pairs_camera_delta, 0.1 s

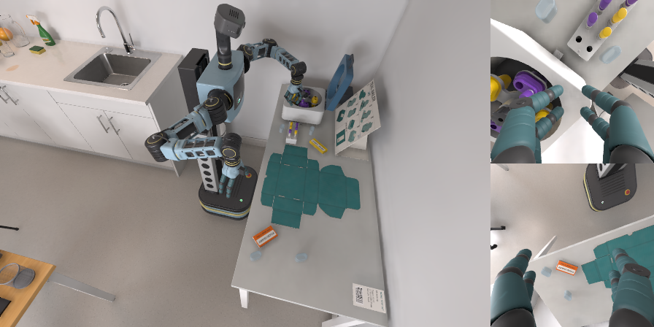R -46 75 984, 1 62 79, 56 -65 50, 112, tips 19 -66 131, 19 66 131, -19 66 131, -19 -66 131. L 299 -390 1489, 2 60 80, -91 34 -23, 25, tips 19 21 131, 19 -21 131, -19 -21 131, -19 20 131. Base. Camera 1094, -1 -61 -79

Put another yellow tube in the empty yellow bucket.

R: position x=+0 y=+0 z=+0 rotation rx=+0.1 ry=+0.0 rz=+0.0 thumb thumb_x=+0 thumb_y=+0 thumb_z=+0 index index_x=+0 index_y=+0 index_z=+0 middle middle_x=+0 middle_y=+0 middle_z=+0 ring ring_x=+0 ring_y=+0 ring_z=+0 | L: position x=-14 y=+64 z=-27 rotation rx=-1.0 ry=-2.1 rz=-2.1 grip=+1 thumb thumb_x=+0 thumb_y=+0 thumb_z=+0 index index_x=+0 index_y=+0 index_z=+0 middle middle_x=+0 middle_y=+1 middle_z=+0 ring ring_x=+0 ring_y=+0 ring_z=+0 | base forward=+0 left=+0 turn_left=+0.0
